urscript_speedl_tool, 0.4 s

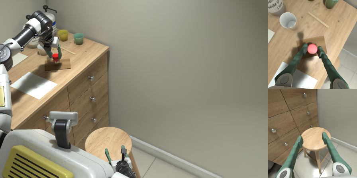R -58 1446 1170, -26 31 91, 96 0 28, 75. L -418 1133 1604, 6 91 40, 99 0 -15, 37. Camera 2068, 2 65 76, 100 -3 0

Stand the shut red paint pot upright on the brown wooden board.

speedl(in_tool([0.000, 0.000, 0.000, 0.00, 0.00, 0.00]), a=5) # right
rq_move(100) # right
speedl(in_tool([-0.003, -0.001, 0.011, 0.00, 0.00, 0.00]), a=5) # left
rq_move(198) # left
